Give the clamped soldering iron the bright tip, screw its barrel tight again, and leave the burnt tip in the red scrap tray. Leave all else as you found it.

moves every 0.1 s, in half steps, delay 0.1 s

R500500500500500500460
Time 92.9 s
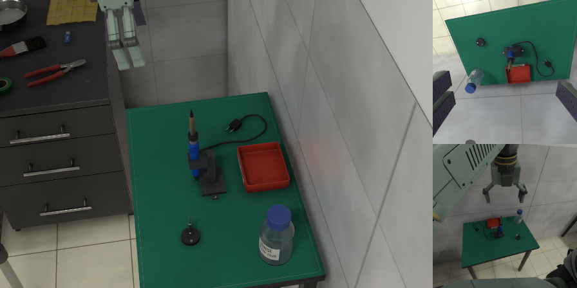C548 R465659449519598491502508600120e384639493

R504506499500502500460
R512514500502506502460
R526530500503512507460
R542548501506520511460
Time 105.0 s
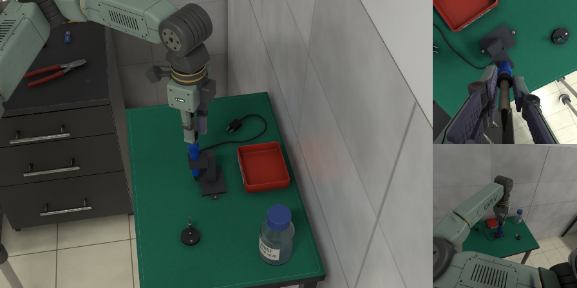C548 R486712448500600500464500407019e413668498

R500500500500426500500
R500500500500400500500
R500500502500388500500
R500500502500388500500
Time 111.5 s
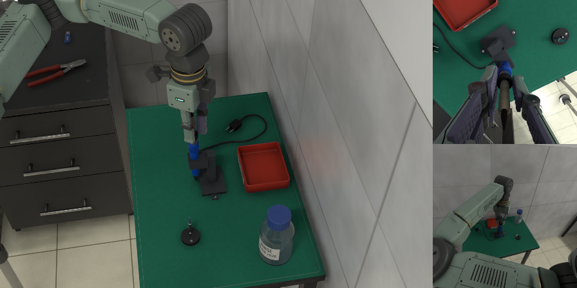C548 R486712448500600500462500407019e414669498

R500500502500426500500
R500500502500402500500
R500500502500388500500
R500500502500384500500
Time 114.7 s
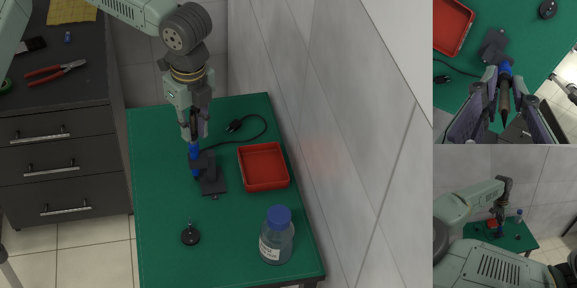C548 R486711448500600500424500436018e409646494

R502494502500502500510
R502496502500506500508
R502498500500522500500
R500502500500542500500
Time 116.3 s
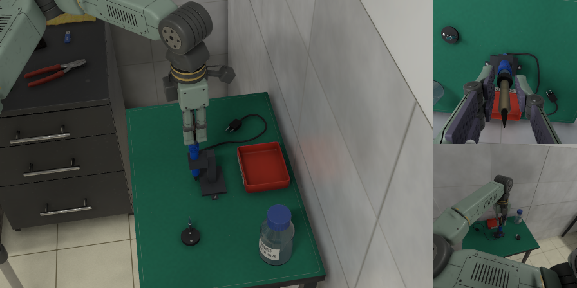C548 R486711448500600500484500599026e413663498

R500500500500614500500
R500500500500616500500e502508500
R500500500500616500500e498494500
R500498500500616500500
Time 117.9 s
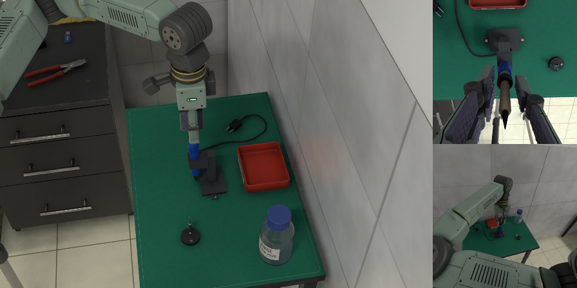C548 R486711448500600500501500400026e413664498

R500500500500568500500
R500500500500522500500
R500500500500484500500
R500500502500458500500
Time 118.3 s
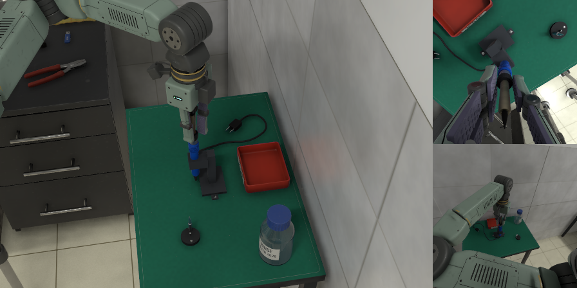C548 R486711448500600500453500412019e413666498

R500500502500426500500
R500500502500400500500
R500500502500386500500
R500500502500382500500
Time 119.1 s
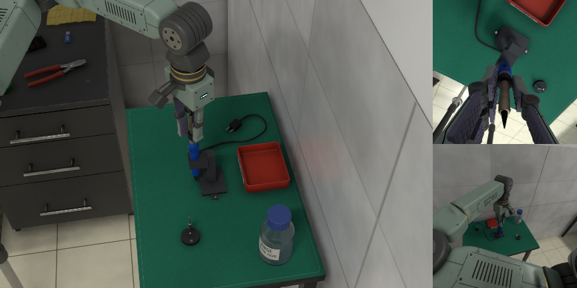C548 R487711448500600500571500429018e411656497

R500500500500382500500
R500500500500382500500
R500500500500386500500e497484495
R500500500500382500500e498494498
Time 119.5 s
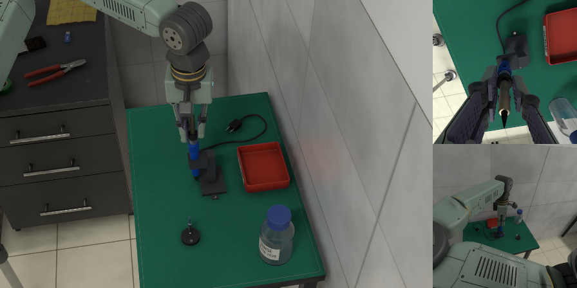C548 R487711448500600500600500504018e410649495

R500500500500384500500e500506502
R500500500500384500500e500504502
R500500500500384500500
R500500500500384500500e500500500
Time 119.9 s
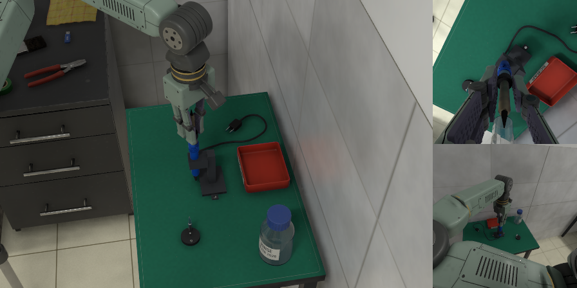C548 R486711448500600500565500576018e409649495

R500500500500382500500e500500500
R500500500500386500500e502508502
R500500500500384500500e500502502
R500500500500384500500
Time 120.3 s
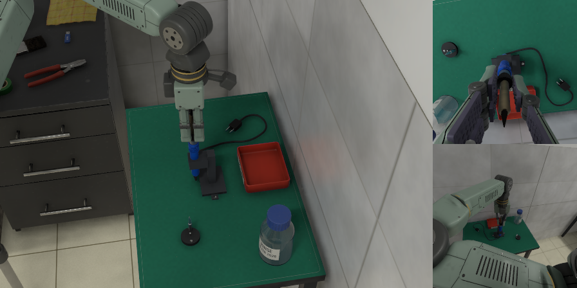C548 R486711448500600500490500599018e409648495

R500500500500384500500e500500500
R500500500500384500500e500502500
R500498500500382500500e502508502
R500496500500384500500e500500500
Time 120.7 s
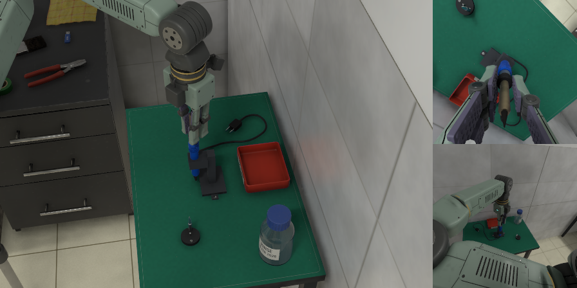C548 R486711448500600500420500560018e409648495

R500496500500384500500
R500498500500386500500e500498498
R500496500502384500500e502500500
R500498500500392500500
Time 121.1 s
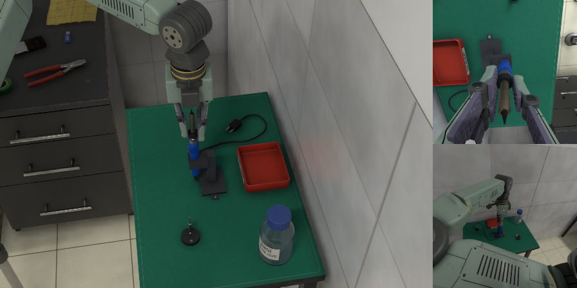C548 R486710448500600500401500483018e409647494

R500498500500430500500
R500498500
hold
R500500500500500500500
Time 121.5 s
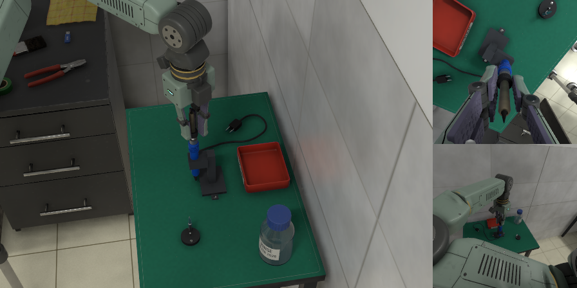C548 R486710448500600500423500436018e409645494

R500500500
hold
R500492500
R500486500500508500500
R500486500500546500500
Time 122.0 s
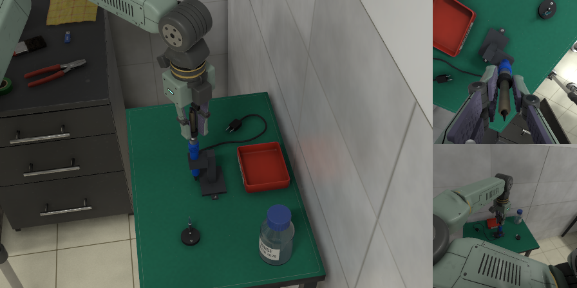C548 R486709448500600500423500437018e409644494

R500492500500588500500
R500496500500612500500
R500496500500616500500e510544512
R500496500500616500500
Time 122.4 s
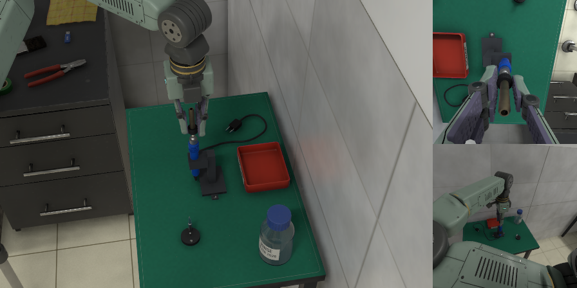C548 R486707448500600500400500492018e409648495

R500498500500618500500
R500496500502616500500
R500496500502614500500
R500496500500618500500
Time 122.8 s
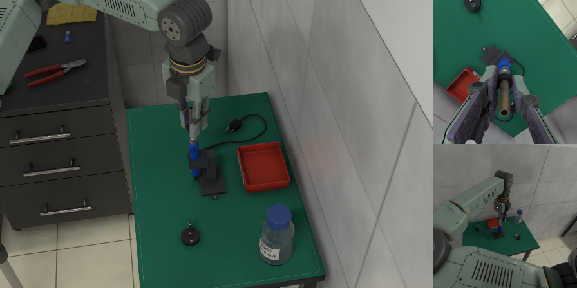C548 R486706448500600500426500568018e411656497

R500498500500618500500e502506500
R500498500500616500500
R500496500500616500500e500500500
R500496500500616500500e500494498
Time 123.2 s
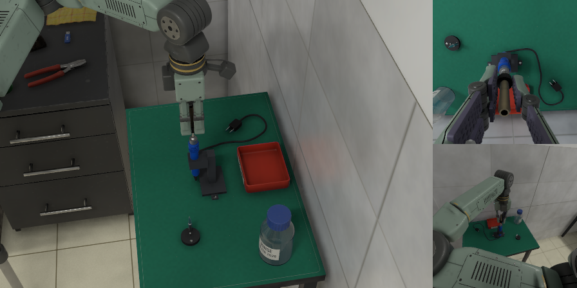C548 R486706448500600500490500600018e412659497

R500494500500616500500
R500496498500618500500e500494498
R502496500500610500500e498488498
R500486500500576500500
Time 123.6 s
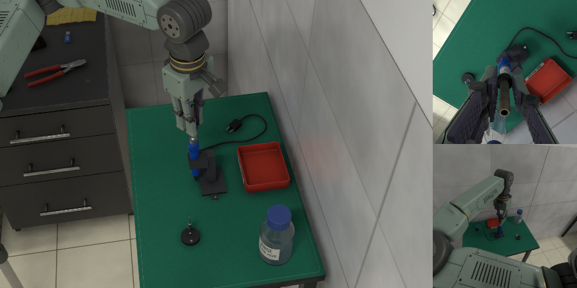C548 R486705448500600500574500568018e412659497

R500472500500536500500
R500448500500522500500
R496428501500526500500e496452487
R479432503500534500500e475444490
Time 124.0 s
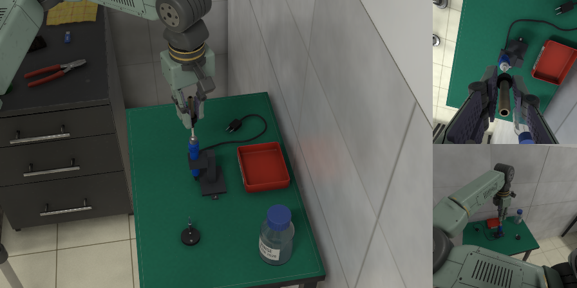C548 R487697448500600500590500543018e412656497

R459456505500536500500e460470499
R431496511500538502500e439506514
R416534516500538502500e416512516
R422568519500540502500e414526518
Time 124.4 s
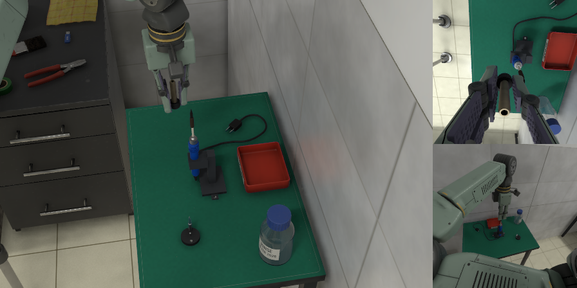C548 R476691449500600500598500518018e404650496

R444586521500538502500
R466600523500538502500
R480604523500538500500
R484608524500538500500
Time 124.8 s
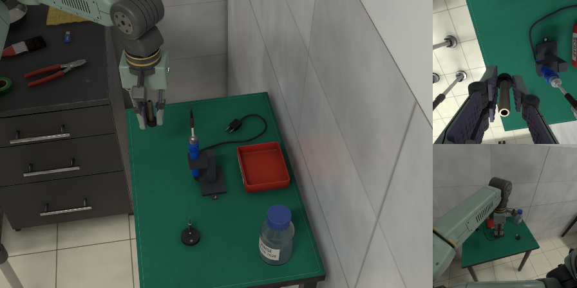C548 R466709454500600500600500491018e390659500

R484612524500538500500
R486608522500536500500
R488604520502532498500
R491592515502522498500
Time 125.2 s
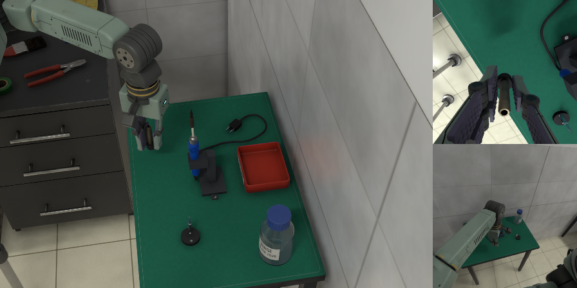C548 R463732459499600499594500465018e384674502

R495578507
R500550502
R500532500
R500520500
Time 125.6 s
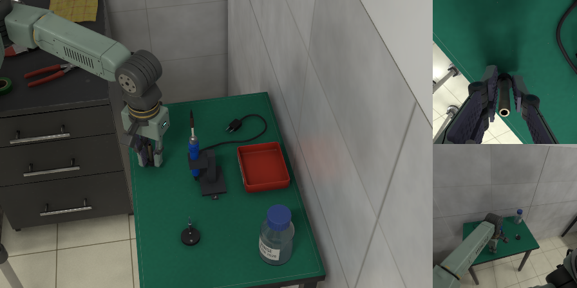C548 R462747460500600500591500458018e382682502

R500514500
R500508500
hold
hold
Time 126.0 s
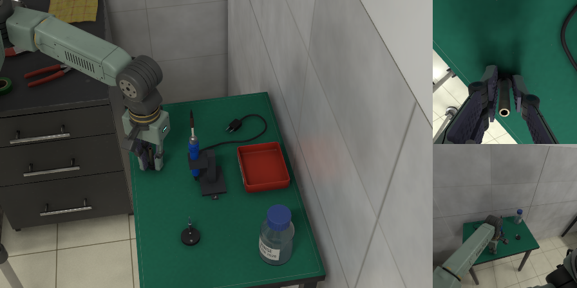C548 R462749460500600500591500458018e382683502

hold
R500502500
hold
R500502500
hold
hold
R500502500
R500504500
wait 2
R500506500500500500510
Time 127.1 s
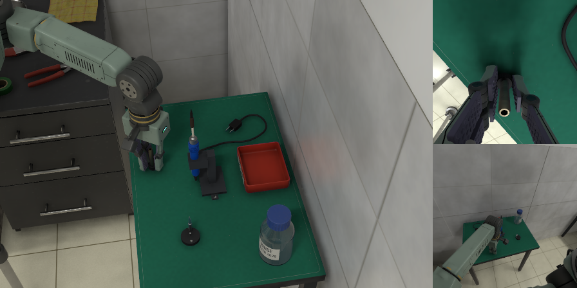C548 R462750460500600500591500458018e382683502

hold
hold
hold
hold
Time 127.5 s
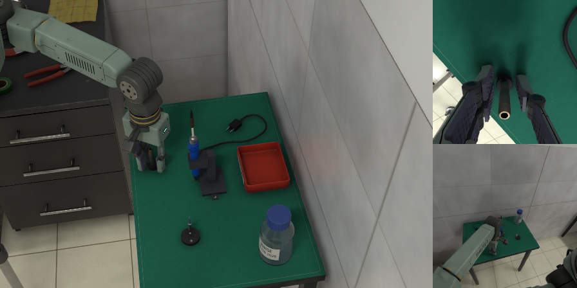C548 R462750460500600500591500458029e382684502

hold
R500494500
R500484500
R500466500
R500446500
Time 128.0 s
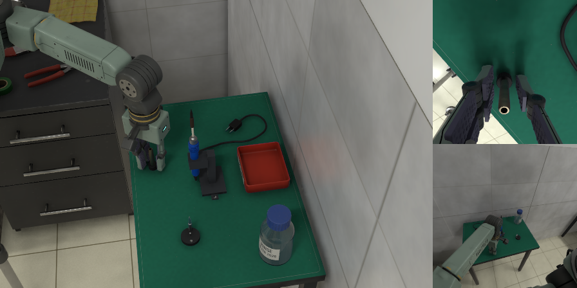C548 R462748460500600500591500458029e382683502

R500426500
R501408496
R504402490502506498496e510456500
R507406481509518493500
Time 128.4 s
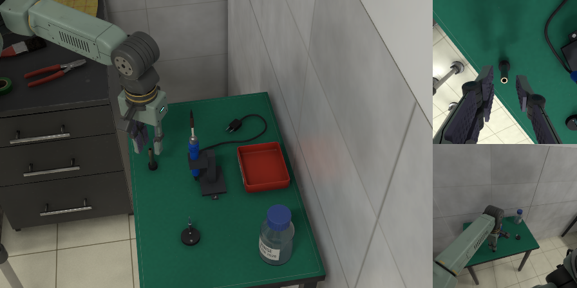C548 R462732460501600501591500458029e382675502

R511414473514526490500
R511412469516530487500
R513416468514530486500
R520418467514530486500
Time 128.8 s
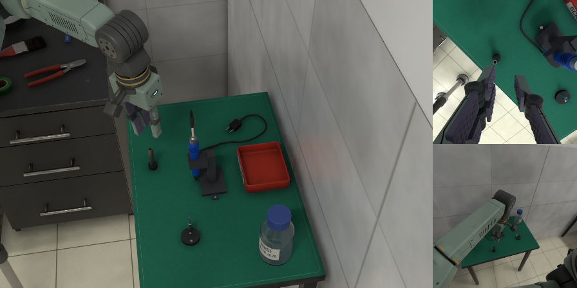C548 R464714454510599510582498442025e385665501

R531424471514530486500
R543428473514530486500
R556436479516530487500
R568442481516530487500
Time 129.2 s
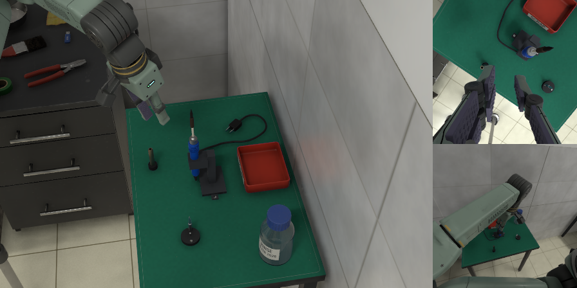C548 R471698448522596517567497426025e392656500

R567466487514526488494
R557506497508518491500
R541534507505510495500
R527542509
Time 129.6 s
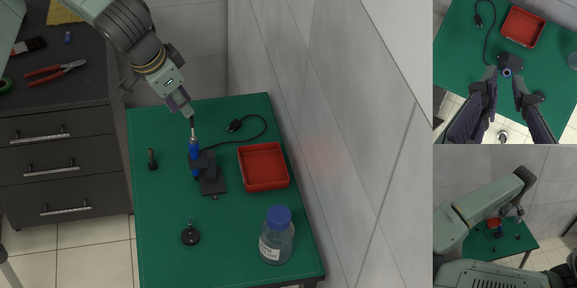C548 R484694446531593520555500416019e402652498

R515536509
R507526505
R503518505
hold
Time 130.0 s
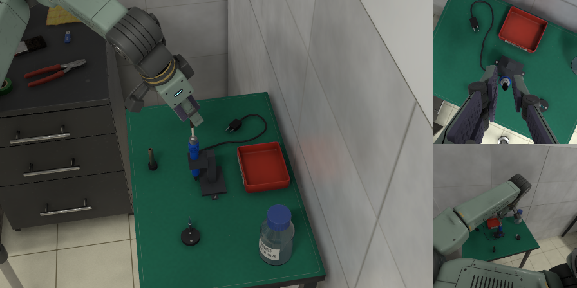C548 R487701448532592521554500416019e403656498

hold
hold
R500500498500500500481
hold
R500500500
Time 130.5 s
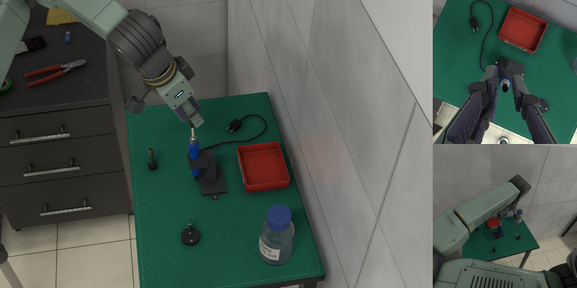C548 R487701448532592521554500416016e403656499

hold
hold
hold
hold
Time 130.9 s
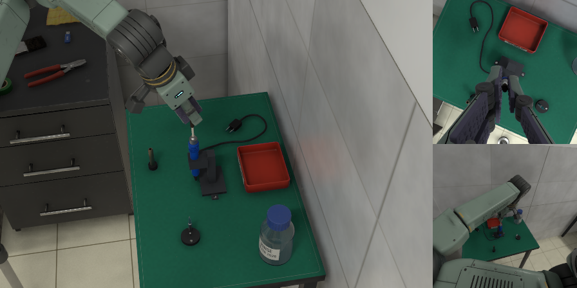C548 R487701448532592521554500416007e403656499

hold
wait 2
R500490500
R500480500
R500466500
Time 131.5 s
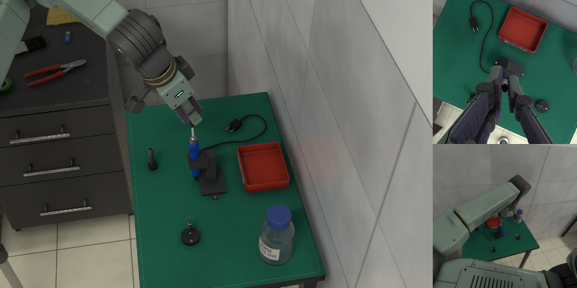C548 R487701448532592521554500416006e403656498

R504462501
R517476505500496500500
R535496508500492500500
R555532513500486500500
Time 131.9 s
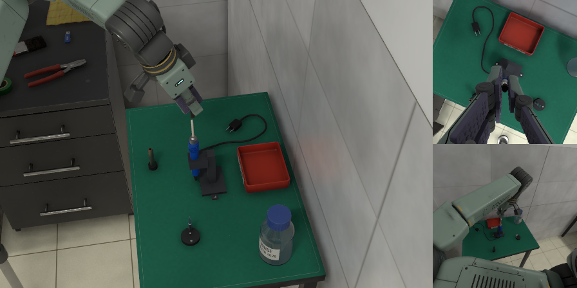C548 R488694448532592521555500416006e404653497

R566558515500482500500
R570574518500480500500
R572576516500480498500
R574576518500480498500e561538488
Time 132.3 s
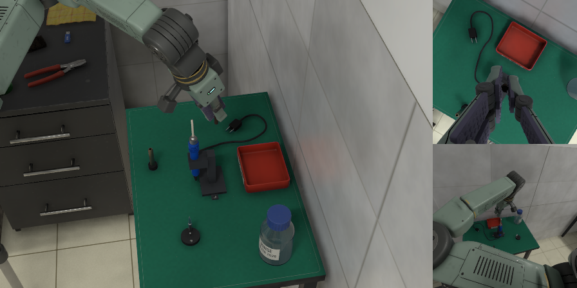C548 R500704451528593524564501423006e415655495

R574576516500480498500e563542484
R572576516500482498500
R570576516500482498500
R557574513500486498500
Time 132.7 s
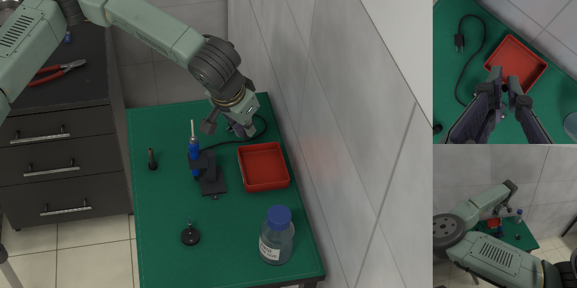C548 R515719455525593528574501433006e428662492

R537566508500490498500
R519552505
R508534501
R500516500
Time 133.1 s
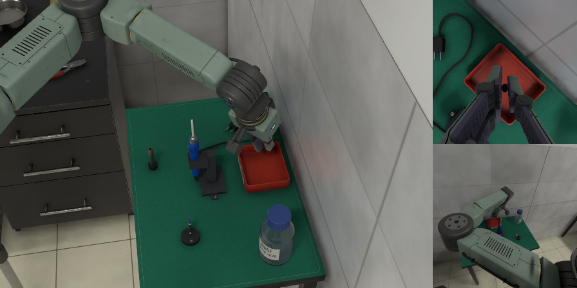C548 R524733457523593530579501439006e436669489

hold
hold
hold
R500508500
R500520500
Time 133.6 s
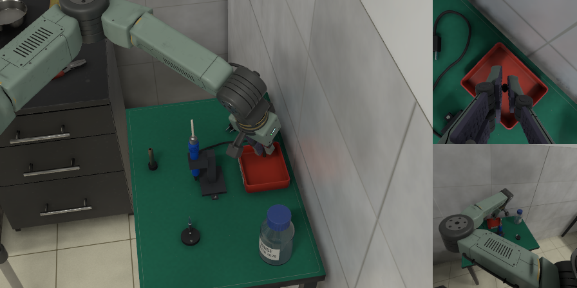C548 R524735457523592530579500439006e436670489

R500536500
R500544500
R500540500
R500528498
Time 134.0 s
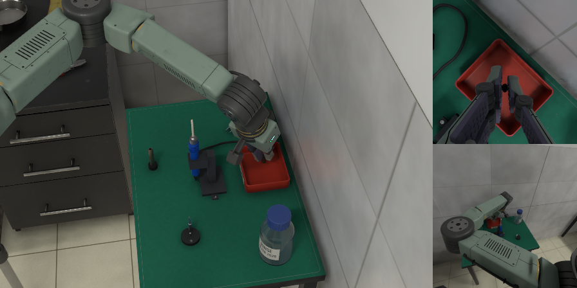C548 R524741457523592530579500439006e436673489

R500520500e500520502
R500514500500498500517e500518502
hold
R500504500500500500500
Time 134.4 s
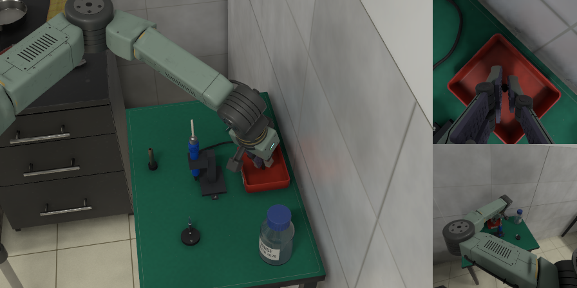C548 R524746457523593530579500439007e436676489

hold
hold
hold
hold
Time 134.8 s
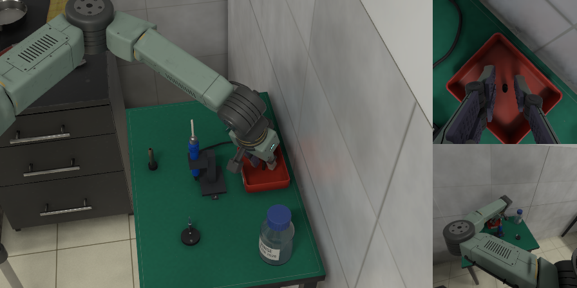C548 R524747457523593530579500439023e436677489

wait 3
R498490498
R495478493
R490458486
R483444479
R467440464500504500500
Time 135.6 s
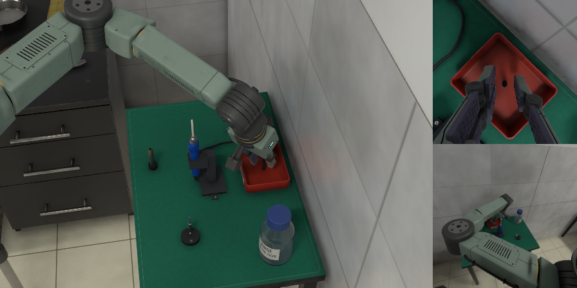C548 R523742456523592530579500439023e436674489

R450448449500506500500
R436468437500510500500
R428484431500512502500
R425494427500512502500
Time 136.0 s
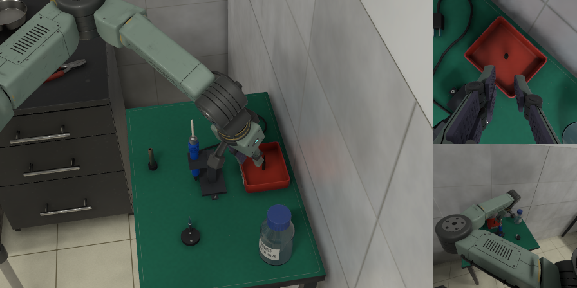C548 R514732446525592529577500436023e433668490

R423496426500512502500
R423496426500514502500e502498498
R425496429498514502500e507504495
R425496429498512502500
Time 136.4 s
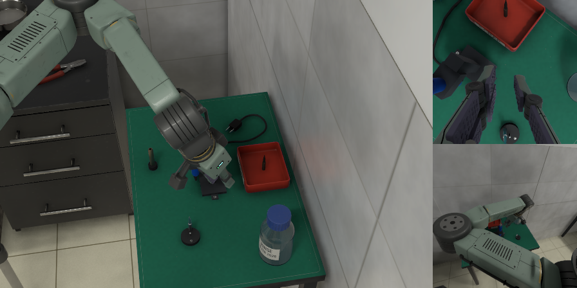C548 R499730431527592527570500429023e433666490

R427498429500512502500
R439506439500512502500
R451514451500510502500
R474520473
